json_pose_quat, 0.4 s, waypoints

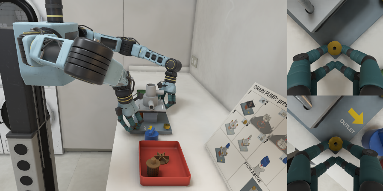R 367 -113 33, 18 18 -97, 70 -71 0, 20, tips 19 -17 130, 19 19 131, -19 6 126, -19 -5 126. L 531 115 32, -18 -19 -97, -71 70 0, 19, tips 19 17 130, 19 -19 131, -19 -5 126, -19 5 126. Base. Camera 377 -920 463, 4 94 -34, 100 -3 4
{"right": {"position": [0.367, -0.113, 0.033], "rotation": [0.050, -0.918, -0.376, -0.119], "gripper": 0.020, "thumb": [0.019, -0.017, 0.130], "index": [0.019, 0.019, 0.131], "middle": [-0.019, 0.006, 0.126], "ring": [-0.019, -0.005, 0.126]}, "left": {"position": [0.531, 0.115, 0.032], "rotation": [0.120, 0.382, -0.915, 0.052], "gripper": 0.019, "thumb": [0.019, 0.017, 0.130], "index": [0.019, -0.019, 0.131], "middle": [-0.019, -0.005, 0.126], "ring": [-0.019, 0.005, 0.126]}, "base": [0.000, 0.000, 0.000]}

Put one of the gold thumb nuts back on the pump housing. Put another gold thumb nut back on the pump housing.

{"right": {"position": [0.369, -0.105, 0.082], "rotation": [0.053, -0.909, -0.397, -0.118], "gripper": 0.005, "thumb": [0.019, 0.000, 0.124], "index": [0.019, -0.008, 0.118], "middle": [-0.019, -0.005, 0.120], "ring": [-0.019, 0.007, 0.120]}, "left": {"position": [0.526, 0.109, 0.087], "rotation": [0.116, 0.450, -0.883, 0.061], "gripper": 0.004, "thumb": [0.019, -0.001, 0.122], "index": [0.019, 0.013, 0.114], "middle": [-0.019, 0.011, 0.117], "ring": [-0.019, -0.011, 0.116]}}
